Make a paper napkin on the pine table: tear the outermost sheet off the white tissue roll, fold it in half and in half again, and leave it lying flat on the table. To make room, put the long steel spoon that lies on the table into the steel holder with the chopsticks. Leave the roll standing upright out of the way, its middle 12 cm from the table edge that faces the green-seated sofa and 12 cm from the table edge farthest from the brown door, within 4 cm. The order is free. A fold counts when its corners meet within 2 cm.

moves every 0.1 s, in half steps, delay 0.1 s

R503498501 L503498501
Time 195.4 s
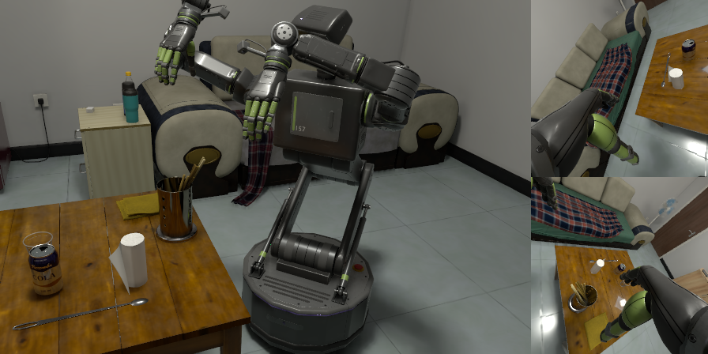C524 R440570566501600501461501408096t515488623i521606624m504606625r487607622l472604602e422566642 L495586509500600501539499592096t515512623i521394624m504394625r487393622l472396602e577558518

Lm500502500
Li498500500m500519499r500511501l500502501
Li496500500m500544485r500542494l502524507
Li495500500m502554462r502563467l506554496
Lm502540457r503550448l507560468
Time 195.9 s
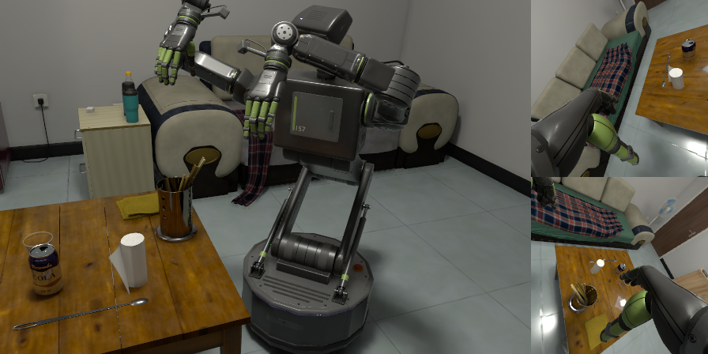C524 R440570566501600501461501408096t515488623i521606624m504606625r487607622l472604602e422566642 L495586509501600501539499592085t515512623i518395624m504429617r487424619l473412608e577558518

Li498500500m502516470l505537455
Ll501510466
Lm500501494l500500486
Lm500501496r500499495l500499494
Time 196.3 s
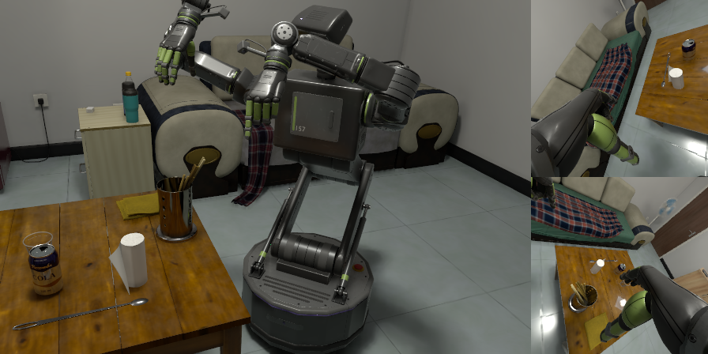C524 R440570566501600501461501408096t515488623i521606624m504606625r487607622l472604602e422566642 L495586509501600501539499592072t515512623i515395624m506456578r490461571l478462564e577558518

L501500502501500502500m500500497
L498502504505500504500r500500498
L492506510509500506500r500500499
L484510517515500512500e500508496
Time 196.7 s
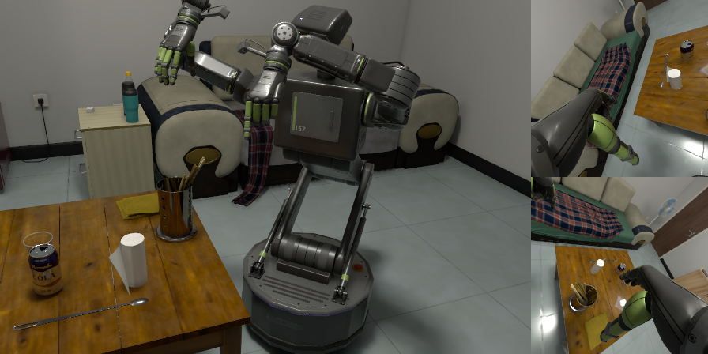C524 R440570566501600501461501408096t515488623i521606624m504606625r487607622l472604602e422566642 L494586510499600503539498592072t515512623i515394624m506456575r490460567l479461560e577559518

L478516525520498518500e503510493
L472518531528496523500e502516492
L467516542536496527500e503522489
L465514550543494532500e506526487
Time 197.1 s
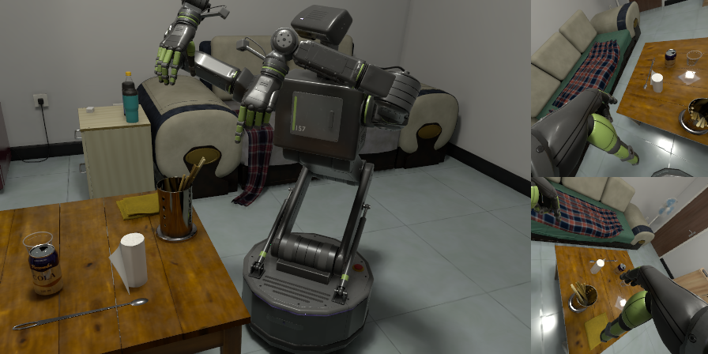C524 R440570566501600501461501408096t515488623i521606624m504606625r487607622l472604602e422566642 L487590517484597521538487592072t515512623i515394624m506456575r490460566l479461560e577562516

L462510556552490534500e508530486
L461502562562486535500e505534485
L461492566570484534500e505538485
L464480567581480532500e505542485
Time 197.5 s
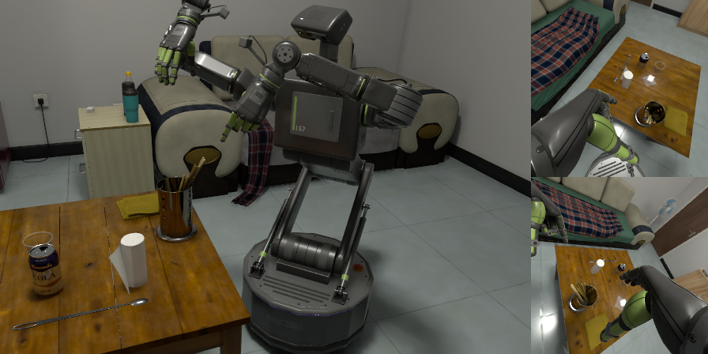C524 R440570566501600501461501408096t515488623i521606624m504606625r487607622l472604602e422566642 L477591531459573554537459583072t515512623i515394624m506456575r490460566l479461560e579568513

L469466564589478530500e509544485
L474452556600474528500e512546485
L479442541610472521500e515552486
L486432523618472516500e513558487
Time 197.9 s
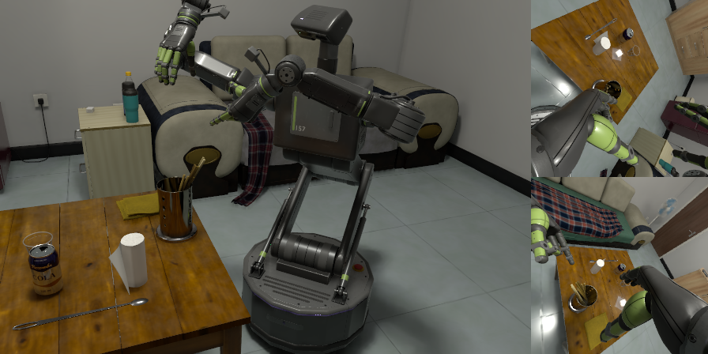C524 R440570566501600501461501408096t515488623i521606624m504606625r487607622l472604602e422566642 L469580545436513576537419545072t515512623i515394624m506456575r490460566l479461560e581577510

L494426501625474512500e519560488
L501428478632476508500e518558491
L504438453639478504500e517562494
L509450431645480499500
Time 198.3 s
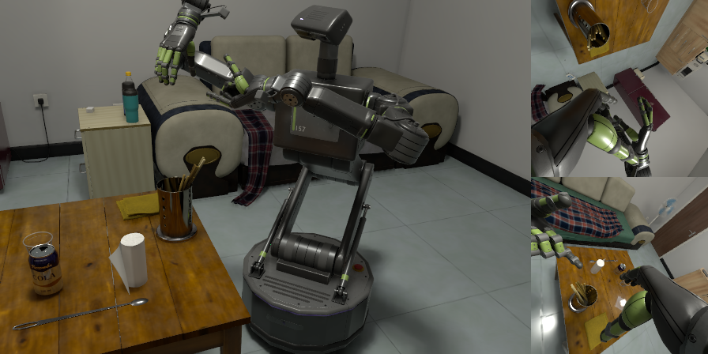C524 R440570566501600501461501408096t515488623i521606624m504606625r487607622l472604602e422566642 L467562542424448539541415467072t515512623i515394624m506456575r490460566l479461560e584589508

L516470412649486497500
L520492399649490497500
L523516392647492498500
L525538393645492499500
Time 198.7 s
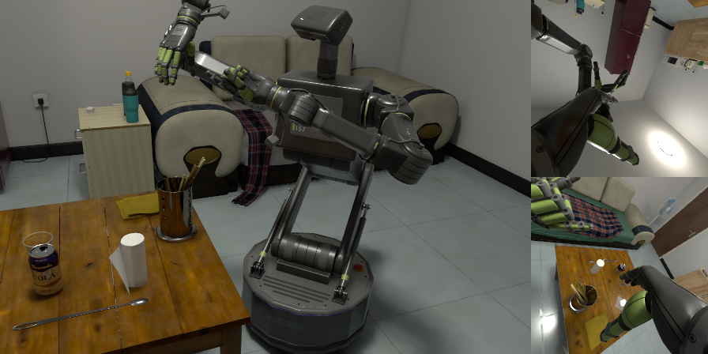C524 R440570566501600501461501408096t515488623i521606624m504606625r487607622l472604602e422566642 L470558519422449464547489412072t515512623i515394624m506456575r490460566l479461560e589602507

L528558400640492502500e521552508
L531574413635492506500e522548510
L533584423629490512500e519546512
L534590437622488514500e515542512
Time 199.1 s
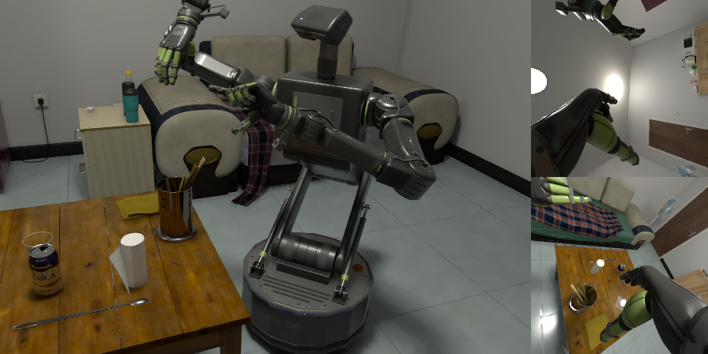C524 R440570566501600501461501408096t515488623i521606624m504606625r487607622l472604602e422566642 L476575497425507434550571451072t515512623i515394624m506456575r490460566l479461560e594613509

L537592449614484514500e516538511
L539592460607480516500e516532511
L539588471598478517500e516528511
L541584479590474517500e514526510
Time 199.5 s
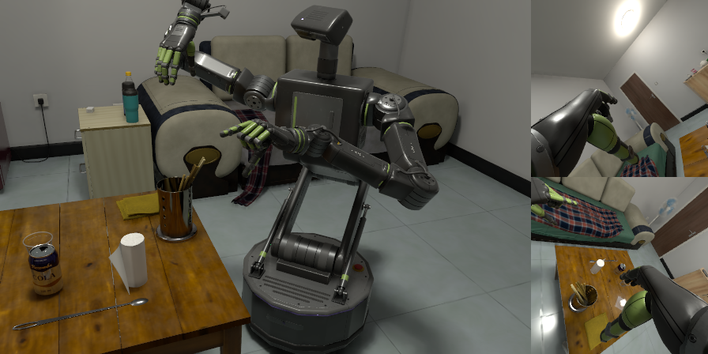C524 R440570566501600501461501408096t515488623i521606624m504606625r487607622l472604602e422567642 L484598487430551450542586529072t515512623i515394624m506456575r490460566l479461560e598622511

L543582485583472517500e512524511
L543576490575470515500e511520510
L542570495568470514500e511518510
L541566498560470513500e512518509
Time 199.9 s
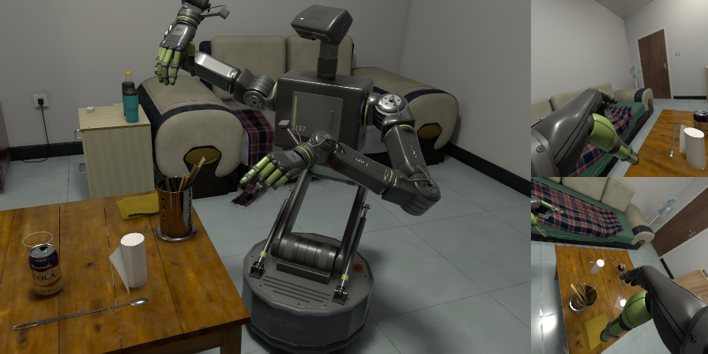C524 R440570566501600501461501408096t515488623i521606624m504606625r487607622l472604602e422566643 L493616485431566472520555581072t515512623i515394624m506456575r490460566l479461560e602628514

L540558501551470511500e510516508
L538552505545470508500e507514507
L535546507539474506500e506510506
L532540506532476506500e508508505
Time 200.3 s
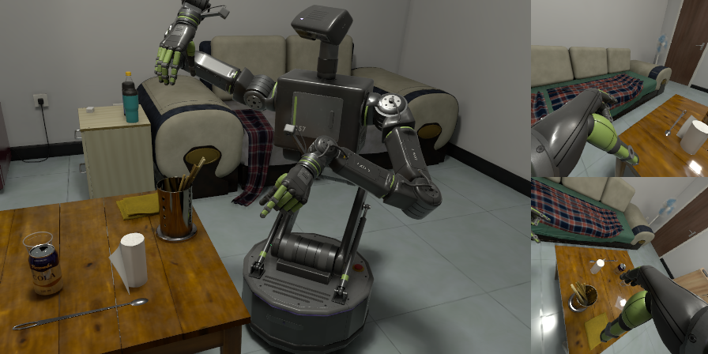C524 R440570566501600501461501408096t515488623i521606624m504606625r487607622l472604602e422567643 L501629486431570482496522598072t515512623i515394624m506456575r490460566l479461560e604632516

L528532506526480505500e506508506
L522524505521484503500e503506505
L518518503514488500500e502504503
L513512502509492499500e501504502
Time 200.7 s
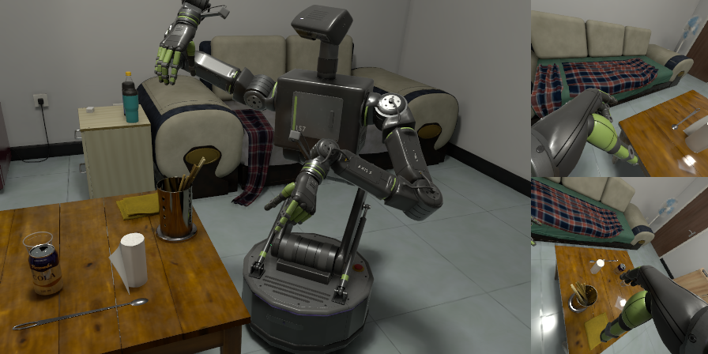C524 R440570566501600501461501408096t515488623i521606624m504606625r487607622l472604602e422566643 L507636488431570485482503598072t515512623i515394624m506456575r490460566l479461560e606633517

L506504501e500502500
L503500501501498502500
hold
hold
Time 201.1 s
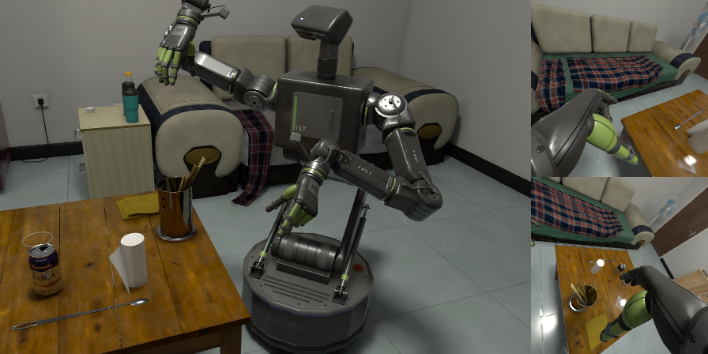C524 R440570566501600501461501408096t515488623i521606624m504606625r487607622l472604602e422567643 L508638488431571485478500598072t515512623i515394624m506456575r490460566l479461560e606634517

hold
hold
L503496501
hold
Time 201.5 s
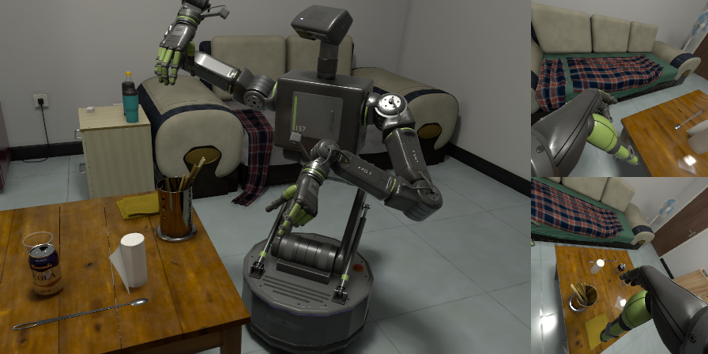C524 R440570566501600501461501408096t515488623i521606624m504606625r487607622l472604602e422567643 L508637488431571485479500598072t515512623i515394624m506456575r490460566l479461560e606634518

hold
hold
hold
Ri501500500r500494501l500499500
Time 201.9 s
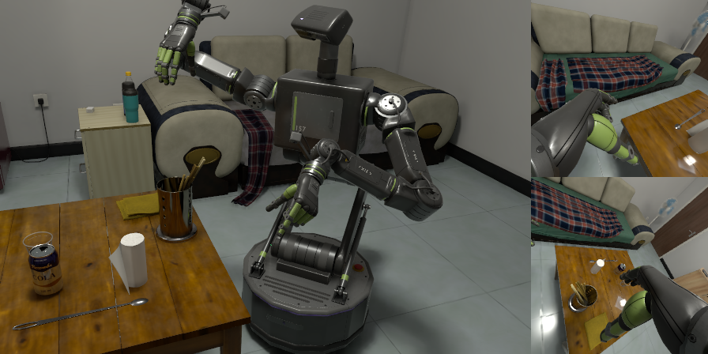C524 R440570566501600501461501408096t515488623i521606624m504606625r487607622l472604602e422567643 L508637488431571485479500598072t515512623i515394624m506456575r490460566l479461560e606634517

Ri502500500m501500500r500467498l502482507
Rm502500500r502439474l505451500
Rm502500500r502446453l507438474
Ri501500500r504472453l505458454
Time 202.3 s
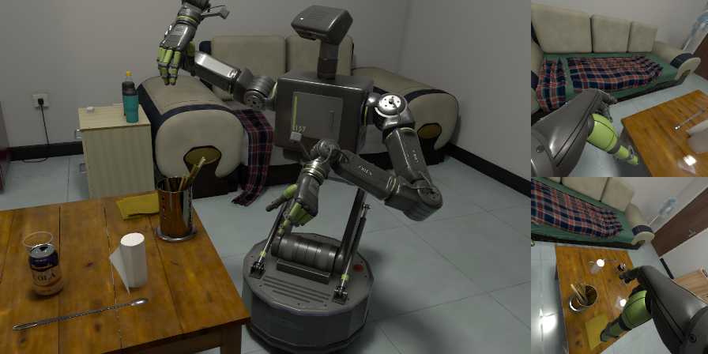C524 R440570566501600501461501408096t515488623i523605624m505606625r487554607l474566607e422567643 L508637488431571485479500598072t515512623i515394624m506456575r490460566l479461560e606634517

Rl503485462
Rl500501482
hold
Rr500500498l500501497
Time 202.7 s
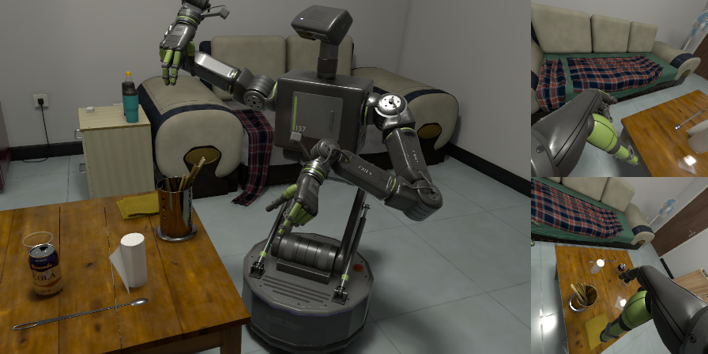C524 R440570566501600501461501408096t515488623i524605624m506606625r490540570l478539562e422567643 L508637488431571485479500598072t515512623i515394624m506456575r490460566l479461560e606634517

R503498498r500500496l501500498
R505498492499500498500
R506498487497502495500
R507498481494502494500
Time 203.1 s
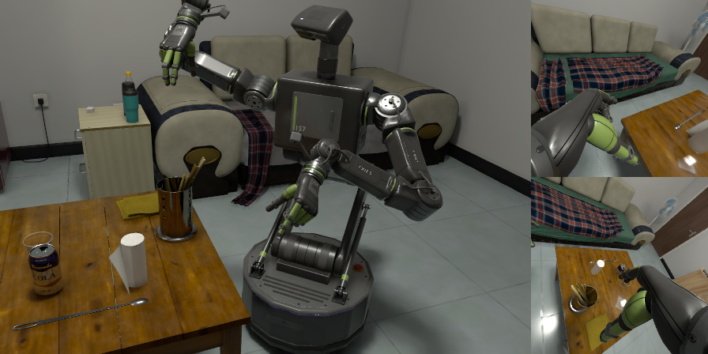C524 R440570565502600500461501408096t515488623i524605624m506606625r490540566l479539560e422566642 L508637488431571485479500598072t515512623i515394624m506456575r490460566l479461560e606634517

R509498476493502493500
R509498473493504488500
R511498468492504486500e495506484
R514500461489504486500e495508480
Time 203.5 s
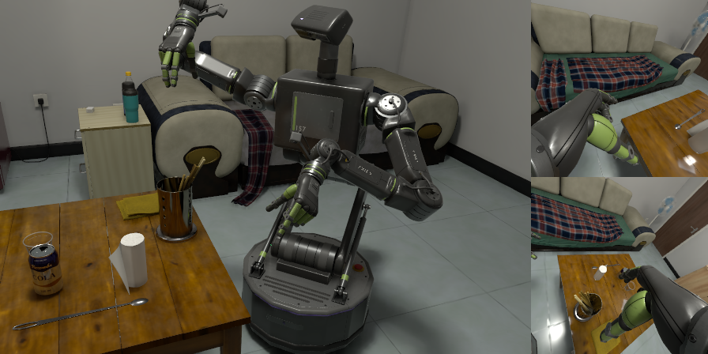C524 R442570559509599495458499409096t515488623i524605624m506606625r490540566l479539560e422566641 L508637488431571485479500598072t515512623i515394624m506456575r490460566l479461560e606634517

R515500456488504481500e496506482
R515498453487506480500e496506482
R516498450486506478500e495508477
R518500446486508473500e494510475
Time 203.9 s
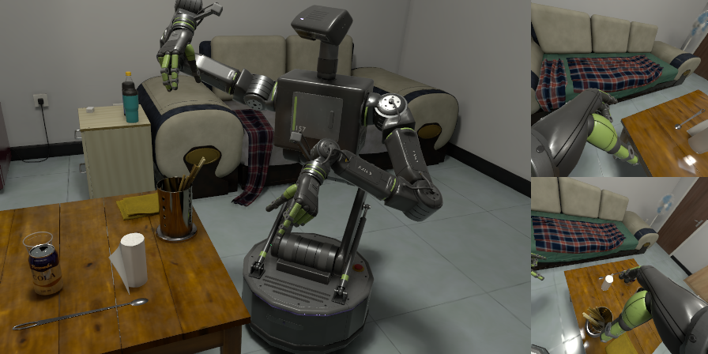C524 R445570549522596485454497411096t515488623i524605624m506606625r490540566l479539560e421567636 L508637488431571485479500598072t515512623i515394624m506456575r490460566l479461560e606634517

R518500442487508471500e494512475
R519500439486508469500e495512473
R520500438485508465500e494518471
R518500435484510463500e494520471
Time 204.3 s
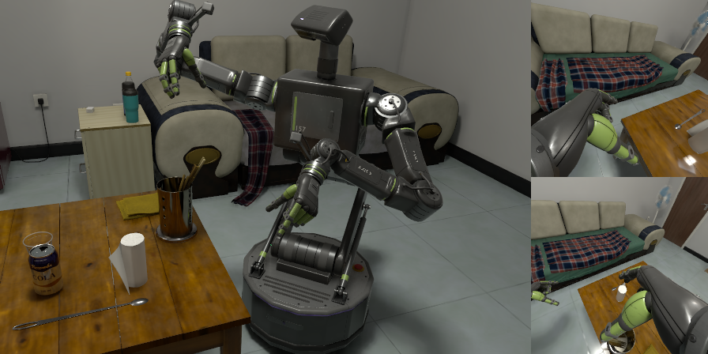C524 R449570535542587474449499414096t515488623i524605624m506606625r490540566l479539560e420570630 L508637488431571485479500598072t515512623i515394624m506456575r490460566l479461560e606634517

R517500433485512460500e494524471
R516500434484512456500e494526468
R513502433484512451500e494532471
R508502434485512448500e495532470
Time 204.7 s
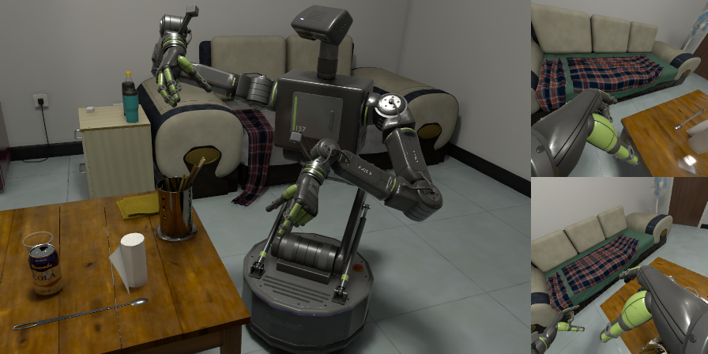C524 R453570519564566460442507419096t515488623i524605624m506606625r490540566l479539560e419575623 L508637488431571485479500598072t515512623i515394624m506456575r490460566l479461560e606634517

R504502434488514446500e495538470
R498504436489516444500e496544467
R490508438486516440500e498546473
R482514441487516437500e499554475
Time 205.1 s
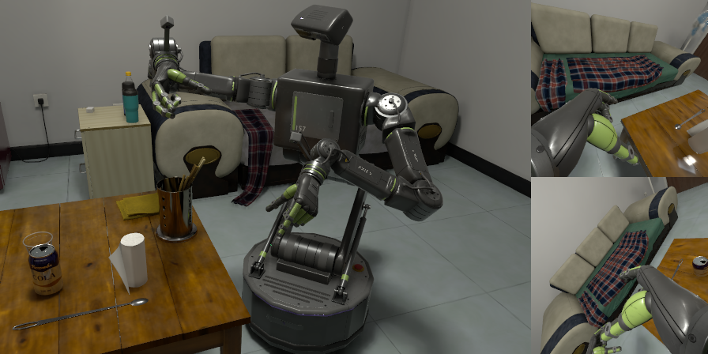C524 R453570504579530447440524424096t515488623i524605624m506606625r490540566l479539560e418583616 L508637488431571485479500598072t515512623i515394624m506456575r490460566l479461560e606634518

R474518446489518436500e500556474
R462522450489518434500e503558482 Le499498498
R454530453489518429500e505564485
R447546453492520418500e508568483
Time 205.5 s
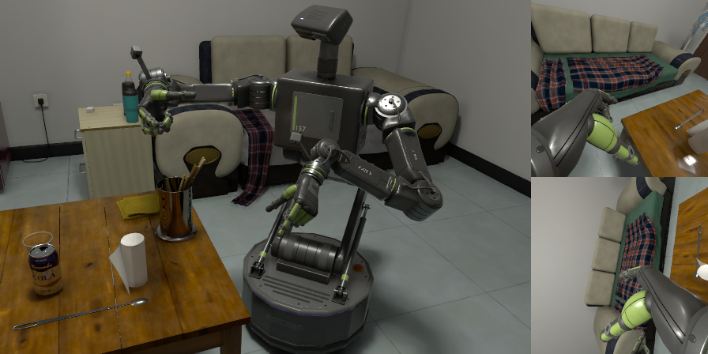C524 R445573491575485436448546428096t515488623i524605624m506606625r490540566l479539560e418595611 L508637488431571485479500598072t515512623i515394624m506456575r490460566l479461560e606634517

R453566447500518401500
R474584439509512386500
R497592434518506381500
R513602433523504382500
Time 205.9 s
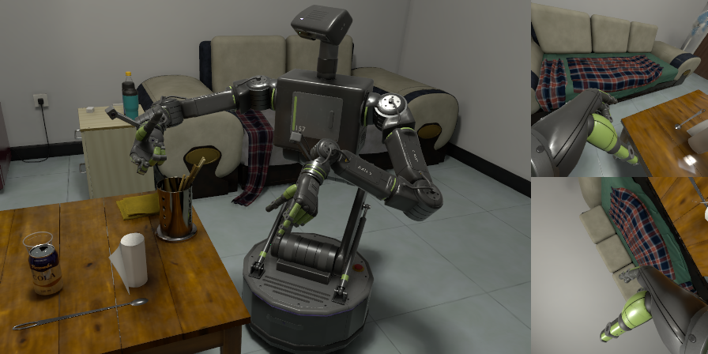C524 R436588478537442427489575434096t515488623i524605624m506606625r490540566l479539560e421609605 L508637488431571485479500598072t515512623i515394624m506456575r490460566l479461560e606634517

R521608435527504384500
R524614440529506388500
R525622449530512392500
R526620458527516396500e531504448
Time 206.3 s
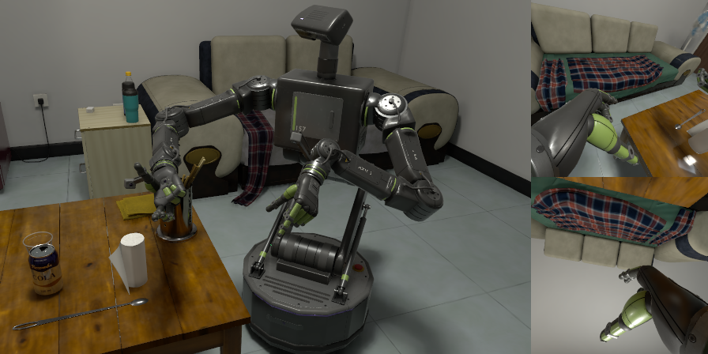C524 R438613464481450416552568448096t515488623i524605624m506606625r490540566l479539560e426614593 L508637488431571485479500598072t515512623i515394624m506456575r490460566l479461560e606634517

R528610466524520398500e534504448
R527590471519526401500e533496451
R525564475512530405500e533488451
R520538476504534408500e533478454
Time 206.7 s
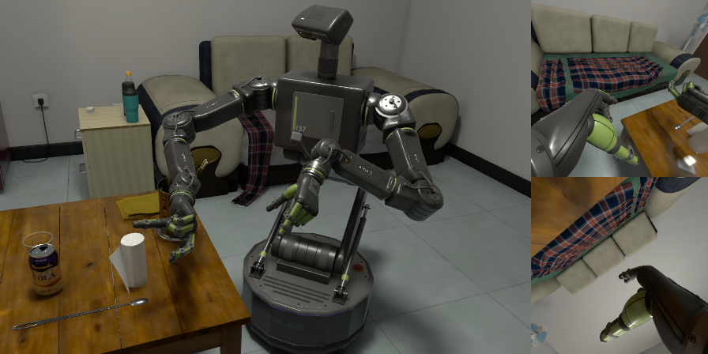C524 R442636457443492418579523443096t515488623i524605624m506606625r490540566l479539560e434614582 L508637488431570485479500598072t515512623i515394624m506456575r490460566l479461560e606634517

R519506477496536411500e533470451
R518474480488538416500e530460458
R518458484483540419500e531456459
R498506504501500497500
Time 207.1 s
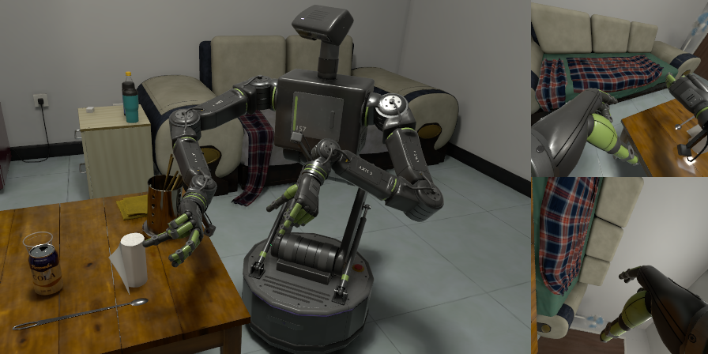C524 R445639453431524431567483427096t515488623i524605624m506606625r490540566l479539560e440609573 L508637488431570485479500598072t515512623i515394624m506456575r490460566l479461560e606634517

hold
hold
hold
hold
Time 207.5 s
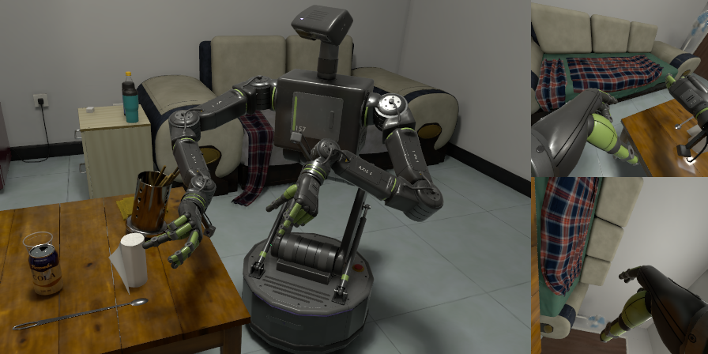C524 R445638453432524431566481428096t515488623i524605624m506606625r490540566l479539560e440609573 L508637488431571485479500598072t515512623i515394624m506456575r490460566l479461560e606634517

hold
L500498500
hold
hold
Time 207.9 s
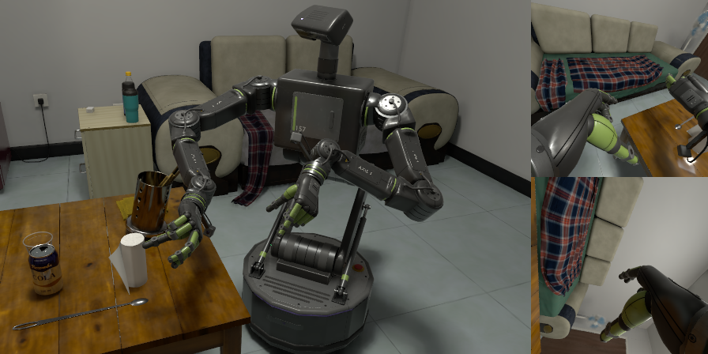C524 R445638453432524431567482428096t515488623i524605624m506606625r490540566l479539560e440609573 L508637488431571485479500598072t515512623i515394624m506456575r490460566l479461560e606634517

hold
hold
R501496502 L501496502
hold
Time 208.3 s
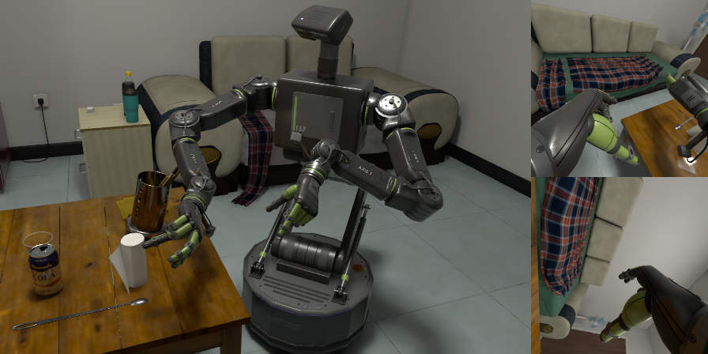C524 R445638453432524431567482428096t515488623i524605624m506606625r490540566l479539560e440609573 L508637488431571485479500598072t515512623i515394624m506456575r490460566l479461560e606634517

R499494503 L501494502
R499492503 L501494502
R501492502e502492496 L501494502e500494500
R501492502 L501492502e501492502
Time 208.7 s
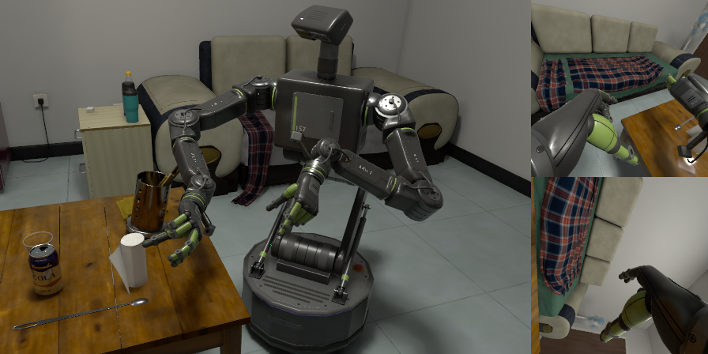C524 R445638453432524431567482428096t515488623i524605624m506606625r490540566l479539560e440609573 L508637488431571485479500598072t515512623i515394624m506456575r490460566l479461560e606633517

R501492502 L501492502e501492502
R501492502 L501492502e500494500
R501490502 L501492502e500494500
R501490502 L500490500e500492500
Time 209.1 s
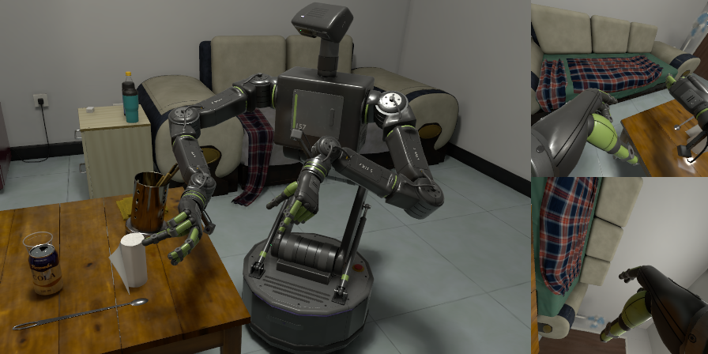C524 R445636453432524431567482428096t515488623i524605624m506606625r490540566l479539560e440607573 L508635488431571485479500598072t515512623i515394624m506456575r490460566l479461560e606632517

R500490500 L500490500e500492500
R500490500 L501490502e500492500
R501488502 L501490502e500492500
R501486502 L501488502e500490500
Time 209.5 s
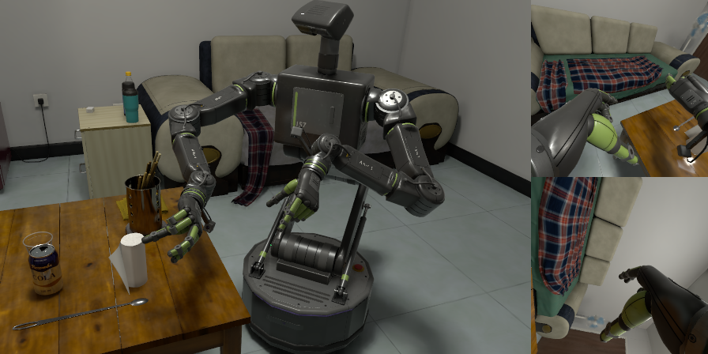C524 R445635453432524431567482428096t515488623i524605624m506606625r490540566l479539560e440605573 L508633488431571485479500598072t515512623i515394624m506456575r490460566l479461560e606630517

R501486502 L501488502e500490500
R501488502 L501488502e500490500
R501488502 L501488502e500490500
R501488502 L501488502e498490501
